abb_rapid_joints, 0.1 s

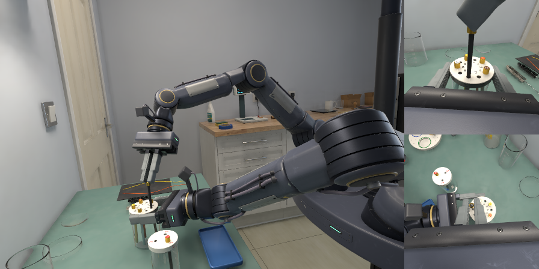R joints -19 49 -11 57 21 55 121, 671 -5 181, 31 53 -79, 87 -50 1, 9. L joints 11 66 35 91 -5 -40 130, 695 -20 88, 89 -42 -16, -42 -91 0, 74. Torso joints 480. Camera 641 574 391, -19 -96 -19, -97 21 -8
T_ROB_R: MoveAbsJ [-19.0,49.1,-10.9,56.8,21.0,54.7,120.6], vmax, fine, tool0;
T_ROB_R: g_MoveTo 8.9;
T_ROB_L: MoveAbsJ [10.5,65.9,35.1,91.0,-5.4,-40.1,130.3], vmax, fine, tool0;
T_ROB_L: g_MoveTo 74.5;
Set_torso [480.0];

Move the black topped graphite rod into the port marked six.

T_ROB_R: MoveAbsJ [-19.8,48.5,-11.6,53.3,20.4,58.6,122.6], vmax, fine, tool0;
T_ROB_R: g_MoveTo 0.0;
T_ROB_L: MoveAbsJ [10.4,66.2,34.7,90.8,-5.0,-39.6,130.2], vmax, fine, tool0;
T_ROB_L: g_MoveTo 64.6;
